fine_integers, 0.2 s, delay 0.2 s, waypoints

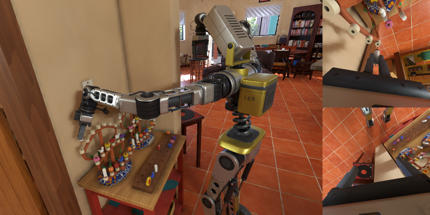R 327 -97 1329, 0 0 -100, 0 100 0, 110. L 430 677 1058, 14 39 -91, -94 34 0, 14. Base. Camera -334 864 1456, 68 -62 -38, -69 -72 -6
32726,-9727,132877,-5,31402,21,11000,43033,67696,105787,-15858,22659,3466,1424,0,0,0

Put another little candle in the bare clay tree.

32713,-9760,132906,-5,31410,12,11000,43333,68723,104784,-15927,22619,3552,1122,3,-3,-4
